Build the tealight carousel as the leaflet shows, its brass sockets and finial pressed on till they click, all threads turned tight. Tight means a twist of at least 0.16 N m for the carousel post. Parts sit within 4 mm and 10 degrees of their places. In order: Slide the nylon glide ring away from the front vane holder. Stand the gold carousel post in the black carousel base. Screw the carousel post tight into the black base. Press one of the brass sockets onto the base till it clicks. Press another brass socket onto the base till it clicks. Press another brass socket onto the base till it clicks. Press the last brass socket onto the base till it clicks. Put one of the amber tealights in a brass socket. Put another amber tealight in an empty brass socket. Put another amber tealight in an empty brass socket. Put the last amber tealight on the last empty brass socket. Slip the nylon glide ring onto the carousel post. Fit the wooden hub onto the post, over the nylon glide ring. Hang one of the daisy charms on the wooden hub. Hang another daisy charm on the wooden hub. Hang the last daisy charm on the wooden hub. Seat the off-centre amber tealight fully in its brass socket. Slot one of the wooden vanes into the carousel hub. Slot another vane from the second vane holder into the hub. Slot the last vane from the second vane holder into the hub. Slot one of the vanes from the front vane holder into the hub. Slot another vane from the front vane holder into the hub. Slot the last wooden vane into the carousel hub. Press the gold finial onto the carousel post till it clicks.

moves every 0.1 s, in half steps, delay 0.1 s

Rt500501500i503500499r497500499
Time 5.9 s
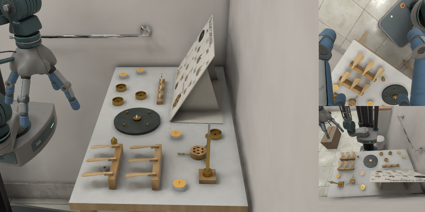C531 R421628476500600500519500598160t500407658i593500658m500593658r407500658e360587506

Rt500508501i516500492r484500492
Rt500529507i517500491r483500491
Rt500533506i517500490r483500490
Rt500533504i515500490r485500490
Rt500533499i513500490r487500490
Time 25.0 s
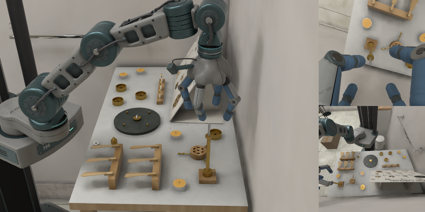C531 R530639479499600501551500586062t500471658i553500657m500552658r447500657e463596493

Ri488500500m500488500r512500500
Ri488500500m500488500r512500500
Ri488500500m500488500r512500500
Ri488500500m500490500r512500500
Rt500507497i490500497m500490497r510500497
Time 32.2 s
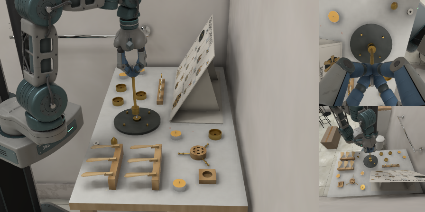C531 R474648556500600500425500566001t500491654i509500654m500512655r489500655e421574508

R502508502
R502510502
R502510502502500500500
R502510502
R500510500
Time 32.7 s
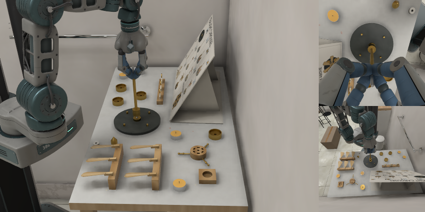C531 R475650557500600500425500566001t500491654i509500654m500512655r489500655e421575509

R500512500
R500510500
R500510500
R500498504
hold
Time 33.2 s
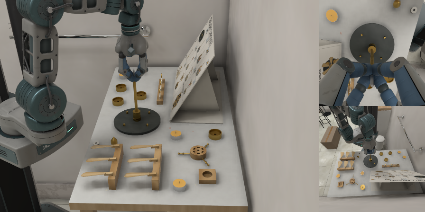C531 R475653556500600501425500566001t500491654i509500654m500512655r489500655e422575509

hold
hold
hold
hold
R498488508
R496478510498498500500
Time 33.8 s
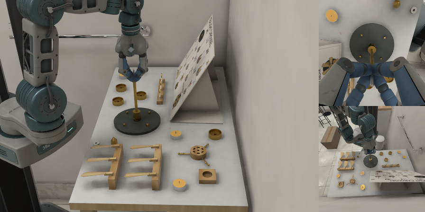C531 R475652556500600501425499566001t500491654i509500654m500512655r489500655e422575509

R498476510
hold
hold
R498500498500500500500
hold
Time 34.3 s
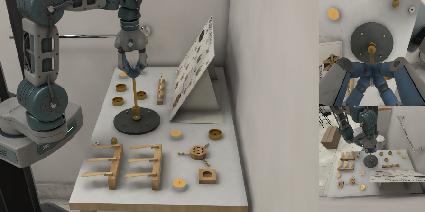C531 R475649557500600500424500565001t500491654i509500654m500512655r489500655e422575509

R498500498
R500502500
R500506502
R498508502
R496510502500498500500
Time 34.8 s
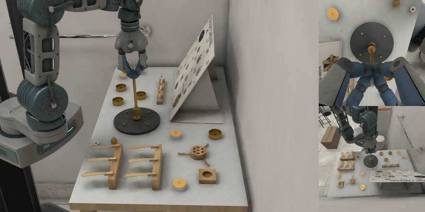C531 R474650558500600500424500565001t500491654i509500654m500512655r489500655e422575509

R500498500500500500500
hold
hold
hold
hold
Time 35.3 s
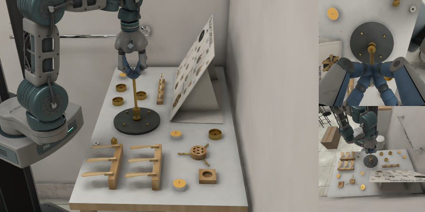C531 R474650558500600500424500565001t500491654i509500654m500512655r489500655e422575509

hold
R498496498
R498494494
hold
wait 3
R500502500
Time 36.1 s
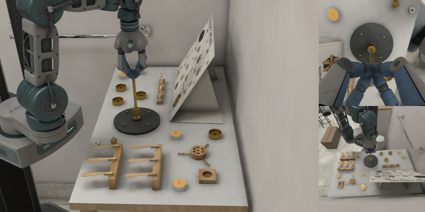C531 R474650557500600500424500565001t500491654i509500654m500512655r489500655e421575509

R500506502
R500510502
R500510500
R500510500
R498510500
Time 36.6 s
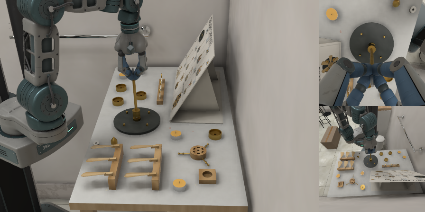C531 R474652557500600500424500565001t500491654i509500654m500512655r489500655e422575509

R498512502
R498498504
hold
hold
hold
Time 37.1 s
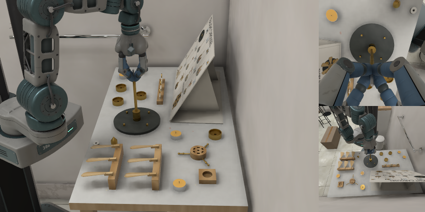C531 R475652556500600500425500566001t500491654i509500654m500512655r489500655e422575509

hold
hold
R496486510500498500500
R494478512
R494478510
R496480504
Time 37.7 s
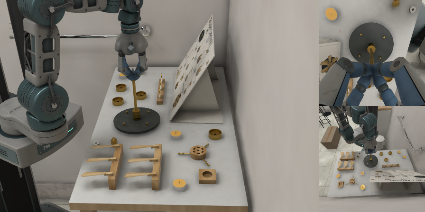C531 R474652558499600499424500565001t500491654i509500654m500512655r489500655e422575509

hold
hold
hold
hold
hold
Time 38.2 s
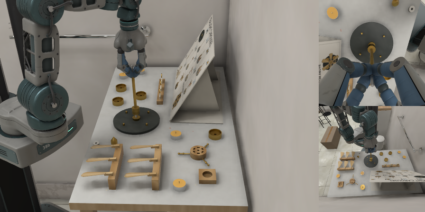C531 R474649558500600500424500565001t500491654i509500654m500512655r489500655e421575509

hold
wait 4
R500500498
R500504496
R500506496
R500508498
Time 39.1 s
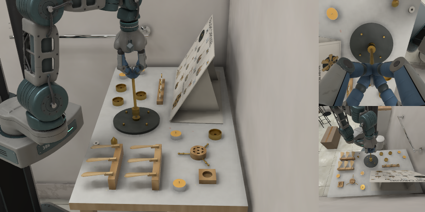C531 R474650557500600500424500565001t500491654i509500654m500512655r489500655e421575509

R500510500
R500512500
R500510500
R500508500500498500500
R498498502
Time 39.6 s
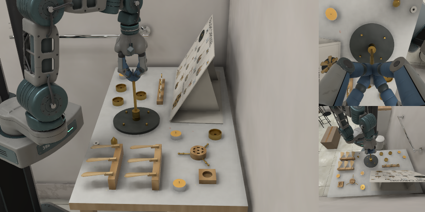C531 R474652557500600500424500565001t500491654i509500654m500512655r489500655e422575509

R498498502500500500500
hold
hold
hold
hold
R500498502498510500500
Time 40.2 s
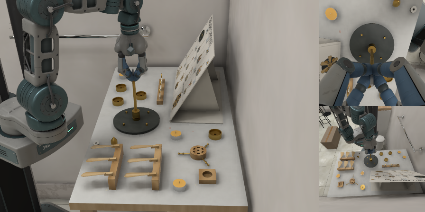C531 R474652557500600500424500565001t500491654i509500654m500512655r489500655e421575509

R500498500498526500500
R500498500498560498500
R500498500500592498500
R500498500500608500500
R502498500500610500500
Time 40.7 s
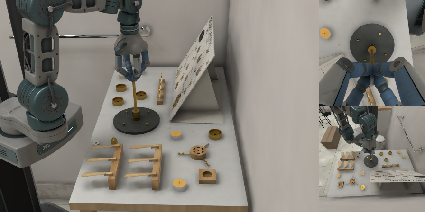C531 R474652557500600500465500594001t500491654i509500654m500512655r489500655e421575509

R502498500498610500500
R502498500498612500500
R504498500500612500500
R504498498500612500500
R504498498500612500500
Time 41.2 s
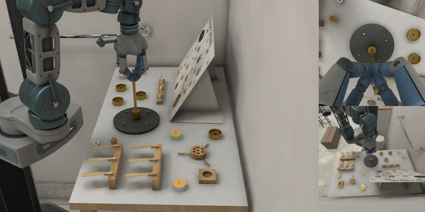C531 R474653557500600500560500580001t500491654i509500654m500512655r489500655e422574509

R504498498500612500500
R504498496500612500500
R504498496500612500500
R504498496500612502500
R504498494500612502500
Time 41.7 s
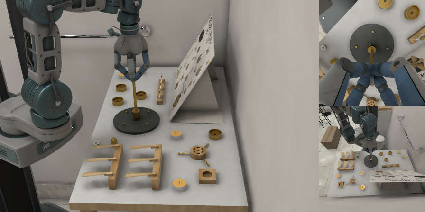C531 R474653558500600500600500492001t500491654i509500654m500512655r489500655e421574510

R504498494500612500500
R502498494500612500500
R502498494500612500500
R502498494500612500500
R500498494500612500500
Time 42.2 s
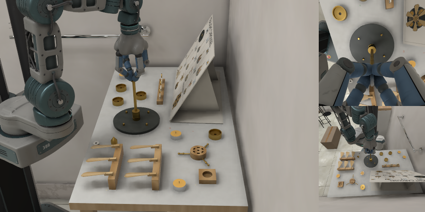C531 R474653558500600500546500411001t500491654i509500654m500512655r489500655e421574510

R500498494500612500500e502502494
R500498494500610500500
R500498494500604500500
R500498494500568500500
hold
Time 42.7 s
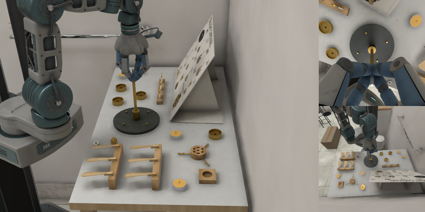C531 R475653558500600500454500411001t500491654i509500654m500512655r489500655e421574510

hold
hold
R500498498500500500500
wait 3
R500498500500500500500
hold
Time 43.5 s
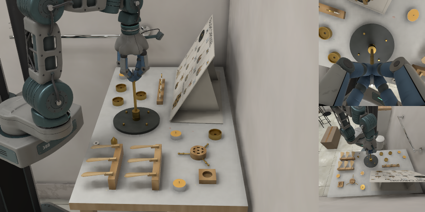C531 R475653557500600500449500414001t500491654i509500654m500512655r489500655e421574510

hold
Rt500521485i470500475r532500474
R500500498t500520485i471500475m500468474r531500474
R498498496500498500500t500510491i483500485m500479484r520500484
R498498496500496500500t500492499i504500498m500500497r499500497
R498498494500494500500t500481503i519500503m500515503r484500503
R498498494500494500500t500478505i522500505m500518504r482500504
